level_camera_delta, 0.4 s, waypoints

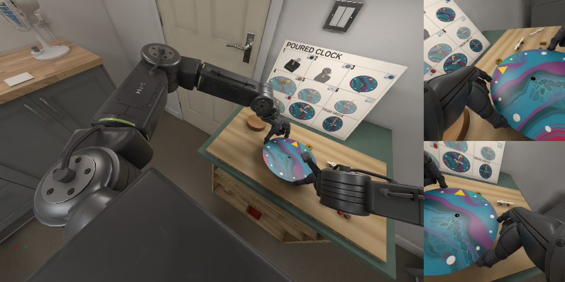R 299 437 171, -18 95 25, 93 8 35, 55, tips 13 -9 103, 13 81 106, 5 37 62, -8 34 55, -18 33 50. L 251 437 325, 3 95 -32, -93 -9 -36, 55, tips 6 9 102, 13 -81 106, 5 -37 63, -8 -33 56, -18 -33 50. Base. Camera 503, 0 80 59, 100 0 0

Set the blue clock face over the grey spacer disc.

R499501503501501499485t505503501i504495501m500500500r500500500l500500500 L501502497500500499485t509498501i502505501m500500500r500500500l500500500 B500501500
